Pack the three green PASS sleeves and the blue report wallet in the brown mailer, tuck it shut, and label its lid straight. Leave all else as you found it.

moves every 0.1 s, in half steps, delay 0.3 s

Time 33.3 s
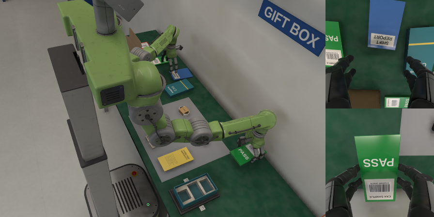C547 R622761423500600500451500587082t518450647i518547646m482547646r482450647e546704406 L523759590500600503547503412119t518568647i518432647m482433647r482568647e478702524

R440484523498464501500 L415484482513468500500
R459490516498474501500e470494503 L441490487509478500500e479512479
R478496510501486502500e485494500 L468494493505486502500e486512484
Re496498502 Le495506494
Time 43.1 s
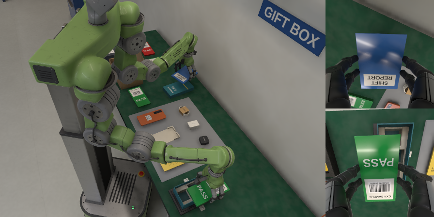C547 R565756369500600498456502590081t518450647i518547647m482547647r482450647e490707387 L551754559502600506578503437099t518559648i518444647m482443647r482558646e492712509

L491494385495462498500
L490496386494464496500
L487500385493466494500e458508471
L485502386496468495500e456504476
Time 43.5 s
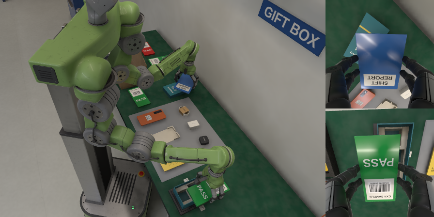C547 R565756369500600498456502590081t518450647i518547647m482547647r482450647e490707387 L551752535502600505593500463099t518559648i518444647m482443647r482558646e483714499

L482504389496470495500e458504484
L481504390493472494500
L478504389492472493500
L476504390495472494500
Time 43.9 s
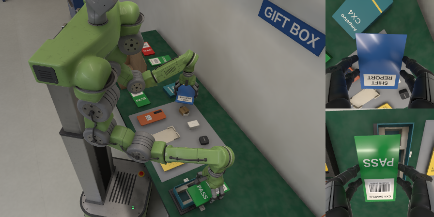C547 R565756369500600498456502590081t518450647i518547647m482547647r482450647e490707387 L548752510506600504599495486099t518559648i518444647m482443647r482558646e474716493

L470502391495474494500
L498498501500500500500
hold
hold
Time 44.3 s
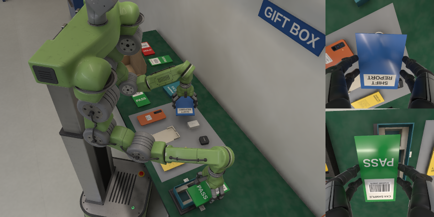C547 R565756369500600498456502590081t518450647i518547647m482547647r482450647e490707387 L546753494509600503600491500099t518559648i518444647m482443647r482558646e468719493

hold
hold
L499498487
L502498471
L506498447
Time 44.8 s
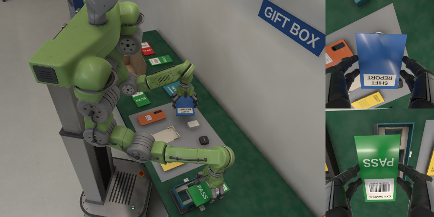C547 R565756369500600498456502590081t518450647i518547647m482547647r482450647e490707387 L546753494509600503600491500099t518559648i518444647m482443647r482558646e468719493

L510496425e523496496
L506496412498498501500e528494494
L501494407498496501500
L489494408498490501500
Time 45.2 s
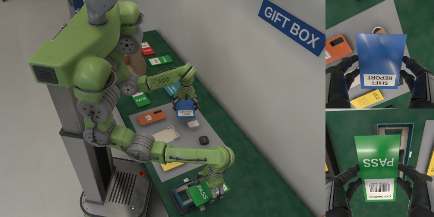C547 R565756369500600498456502590081t518450647i518547647m482547647r482450647e490707387 L547753485509600504600491500099t518559648i518444647m482443647r482558646e471719493

L477492411496484502500
L464490415495476502500
L454490418494472505500
L448490420494470505500
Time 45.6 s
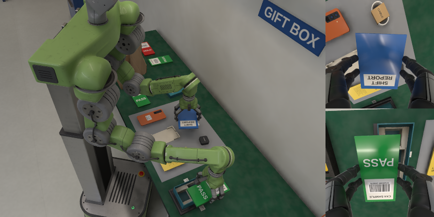C547 R565756369500600498456502590081t518450647i518547647m482547647r482450647e490706387 L547752465508600504600492506099t518559648i518444647m482443647r482558646e477718491

L448490420494470507500
L450490424494470507500
L455490430495474504500
L465492448495480504500
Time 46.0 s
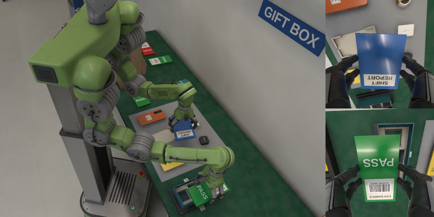C547 R565756369500600498456502590081t518450647i518547647m482547647r482450647e490706387 L537750446504600502596495527099t518559648i518444647m482443647r482558646e478716488

L476496467497486503500
L489496485
hold
L499498503498500501500
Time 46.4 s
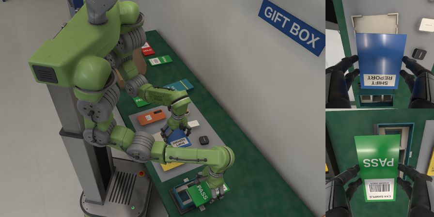C547 R565756369500600498456502590081t518450647i518547647m482547647r482450647e490706387 L529749433501600501590499543099t518559648i518444647m482443647r482558646e480714484

hold
L498500501
B498502500
B494507500
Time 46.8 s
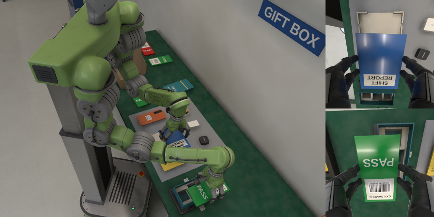C547 R565756369500600498456502590081t518450647i518547647m482547647r482450647e490706387 L529748431500600500589500545099t518559648i518444647m482443647r482558646e480714484

B490512500
B486516500
B482520499
B478525499
